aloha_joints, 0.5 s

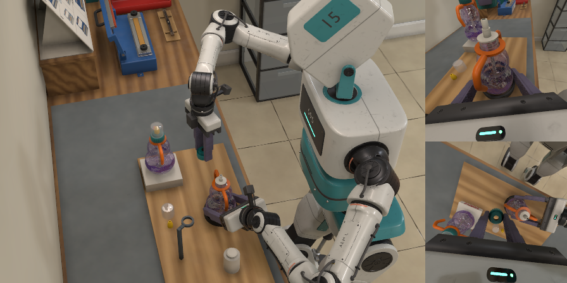R joints 104 32 -92 104 -77 92 -128, 428 -107 202, 0 0 -100, -34 94 0, 42. L joints 60 50 -96 124 -152 23 34, 393 -19 53, 34 -78 -53, -92 -40 0, 89. Torso joints 352. Camera 621 1199 1533, -12 -71 -70, -98 18 -1
[1.040, 0.865, -1.682, 2.162, -2.656, 0.399, 0.590, 0.70, 1.815, 0.554, -1.601, 1.808, -1.346, 1.612, -2.228, 0.33, 0.352]

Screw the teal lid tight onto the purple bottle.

[1.040, 0.863, -1.682, 2.160, -2.657, 0.400, 0.590, 0.62, 1.812, 0.315, -1.544, 1.762, -1.325, 1.626, -2.631, 0.25, 0.353]
